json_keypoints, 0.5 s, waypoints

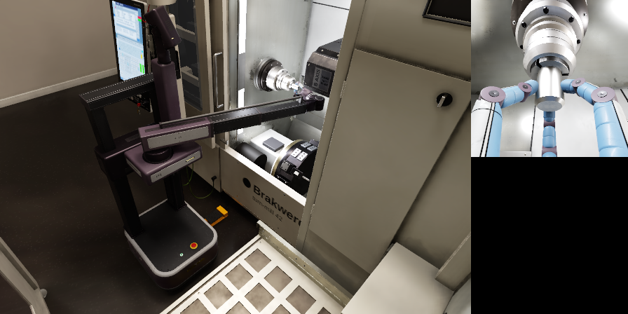R 173 1009 477, -92 39 -4, 20 54 82, 35, tips 0 -25 146, 23 13 146, -22 13 146. Camera 1235 -539 1363, -57 53 -63, 68 74 1
{"arm": {"points": [283.1, 962.3, 481.8, 167.1, 993.8, 454.9, 178.0, 1023.9, 500.0], "thumb": [0.0, -25.4, 146.0], "index": [22.5, 12.7, 146.1], "middle": [-22.5, 12.6, 146.1]}}

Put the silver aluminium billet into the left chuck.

{"arm": {"points": [274.0, 962.9, 481.4, 159.2, 997.7, 461.0, 166.9, 1019.4, 494.2], "thumb": [1.0, -4.3, 136.9], "index": [-4.7, -3.6, 129.7], "middle": [0.7, -0.3, 134.0]}}
